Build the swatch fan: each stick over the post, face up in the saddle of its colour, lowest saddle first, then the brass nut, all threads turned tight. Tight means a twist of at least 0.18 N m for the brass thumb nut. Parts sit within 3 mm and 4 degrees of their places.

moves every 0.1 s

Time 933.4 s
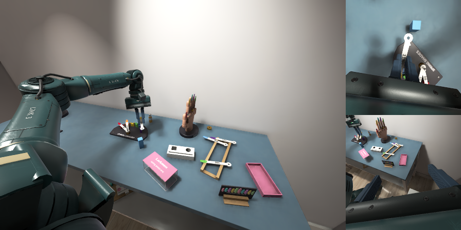C530 R594522244486556582596489524110e603542143 L457589383506597478403500476010e415531330 E535531

L447502538501526501500
L458508530501523501500
L472513520501519501500
L486512511501511501500
L496508504501504501500
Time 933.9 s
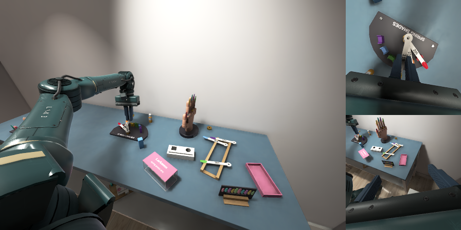C530 R594522244486556582596489524110e603542143 L440594394498597478400500508010e421533334 E535531

L500504501
hold
hold
L501501501
L501502501
L501504500
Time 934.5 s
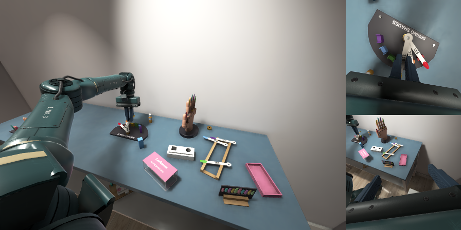C530 R594522244486556582596489524110e603542143 L441595394498598478400500508010e422533334 E535531

L501506500
L500508500
L500508500
L500507500
L500507500
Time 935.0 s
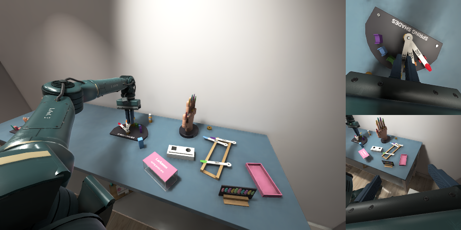C530 R594522244486556582596489524110e603542143 L441599394498598478400500508010e422535334 E535531

L500505500
L500503500
hold
hold
hold
L500502500
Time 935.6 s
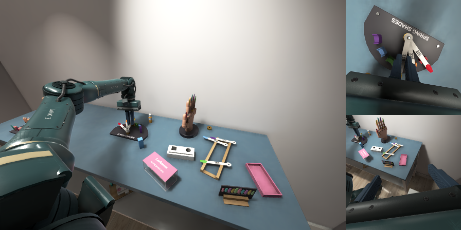C530 R594522244486556582596489524110e603542143 L441600394498598478400500508010e422535334 E535531

L500503500
L500504500
L500504500500500500510
L500503500500500500505
hold
hold
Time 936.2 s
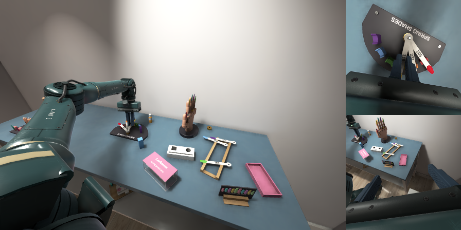C530 R594522244486556582596489524110e603542143 L441602394498598478400500508010e422536335 E535531

hold
hold
hold
hold
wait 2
L500495500
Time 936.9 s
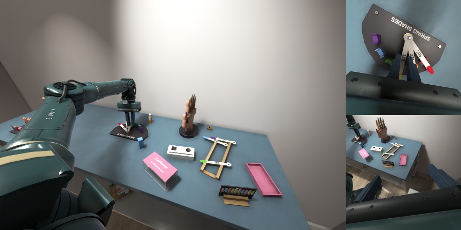C530 R594522244486556582596489524110e603542143 L441602394498598478400500508015e422536334 E535531

L501488500
L501478499
L505471496499498500500
L520473486499490500500
L536481474498482500509
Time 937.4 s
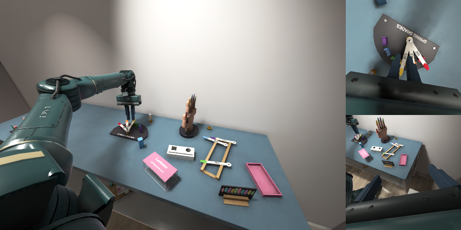C530 R594522244486556582596489524110e603542143 L445591392499597478400500502015e420532333 E535531

L546490466498478500500e487494492
L551497462497475499500e490495494
L554501461497474499500
L555502461497474499500
L555501462497474498500
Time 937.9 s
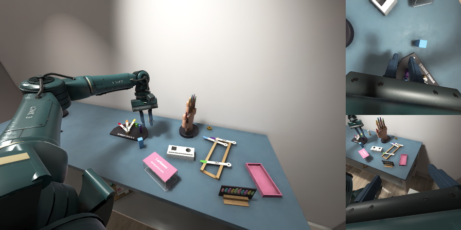C530 R594522244486556582596489524110e603542143 L472588373510597476409499459024e415531330 E535531

L555501462497475497500e503496501
L555501462497476497500
L556501462497476497500
L556501464497476497500
L557501465497476497500e520490508
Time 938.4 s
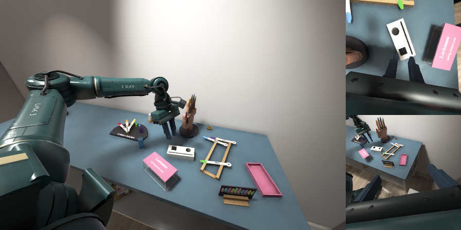C530 R594522244486556582596489524110e603542143 L501588353524595480436500423024e420528332 E535531

L557501467498476496500e526487509
L557501470498476496500e531485509
L556503474498476496500
L554505478499477496500
L544511483499482496500
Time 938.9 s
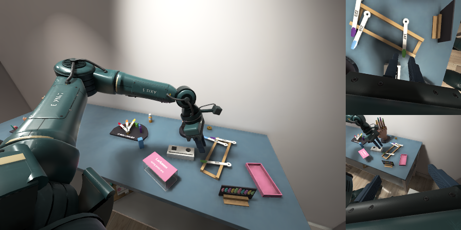C530 R594522244486556582596489524110e603542143 L531589338537593490474500403024e438521337 E535531

L531518489500488497500
L516518495500494498500
L506512498500498499500
L501506500
hold
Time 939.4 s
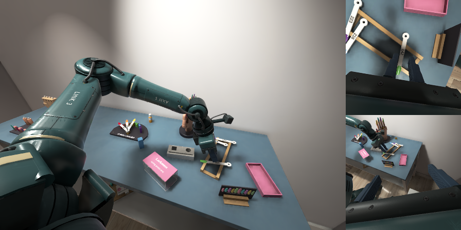C530 R594522244486556582596489524110e603542143 L540596335540591494485500401024e446521339 E535531

hold
hold
L502503500500500500495
L504506500
L507511500
L508514501
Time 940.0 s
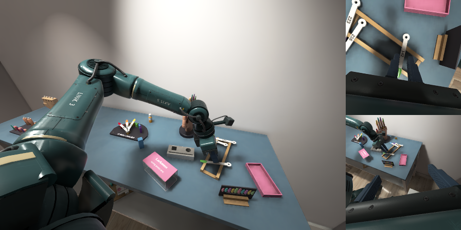C530 R594522244486556582596489524110e603542143 L541599335540591494485500401019e448522339 E535531

L506514501
L502511500
L501507500
L500504500e502499500
L500502500e500499500
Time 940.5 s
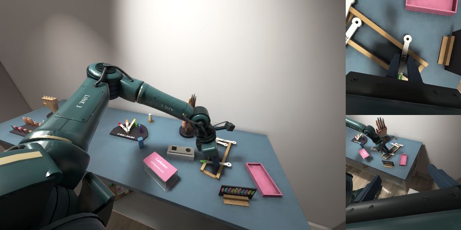C530 R594522244486556582596489524110e603542143 L543604335540591494485500401019e451524340 E535531

Le500499500
hold
L500500500500500500481
hold
hold
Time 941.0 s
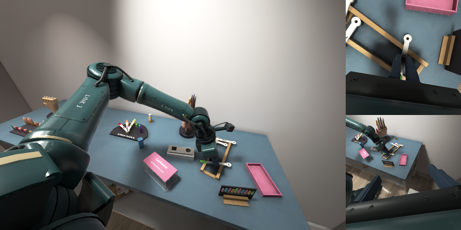C530 R594522244486556582596489524110e603542143 L543605335540591494485500401011e451524340 E535531

hold
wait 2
L500495500
L500488500
L499478500
L496471502500497500500
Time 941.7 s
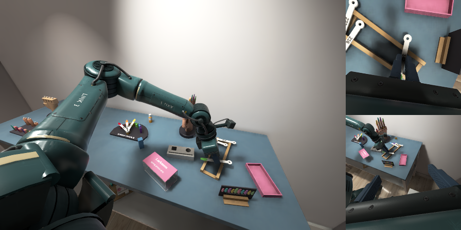C530 R594522244486556582596489524110e603542143 L543600335540591494485500401010e450522340 E535531

L482470508500486500500
L465476513499475500500
L453487517499468500500e452499489
L449496520500464500500e450512489
L448500522500461500500e454517488
